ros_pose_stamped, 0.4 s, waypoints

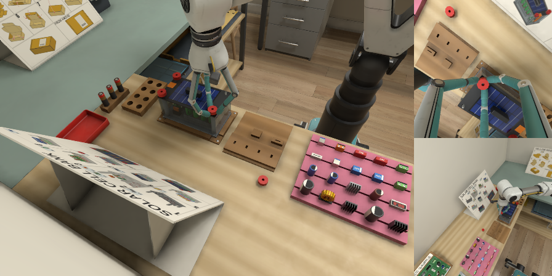R 470 -369 929, -1 0 -100, 11 -99 0, 18, tips 0 -16 198, 14 7 199, -11 10 198. Base. Camera 872 -144 1409, -52 -32 -79, -45 89 -7
pose: {position: {x: 0.4704, y: -0.3690, z: 0.9286}, orientation: {x: -0.999, y: -0.053, z: 0.003, w: 0.002}}
gripper: {position: 0.0184}
thumb: {thumb_x: 0.0000, thumb_y: -0.0159, thumb_z: 0.1980}
index: {index_x: 0.0143, index_y: 0.0073, index_z: 0.1988}
middle: {middle_x: -0.0107, middle_y: 0.0103, middle_z: 0.1979}
base: {forward: 0.0000, left: 0.0000, turn_left: 0.000}

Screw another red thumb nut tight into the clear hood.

pose: {position: {x: 0.4705, y: -0.3685, z: 0.9283}, orientation: {x: -0.992, y: 0.126, z: 0.001, w: 0.001}}
gripper: {position: 0.0039}
thumb: {thumb_x: 0.0000, thumb_y: -0.0006, thumb_z: 0.1929}
index: {index_x: -0.0136, index_y: 0.0002, index_z: 0.1878}
middle: {middle_x: 0.0024, middle_y: -0.0147, middle_z: 0.1889}
base: {forward: 0.0000, left: -0.0001, turn_left: 0.000}
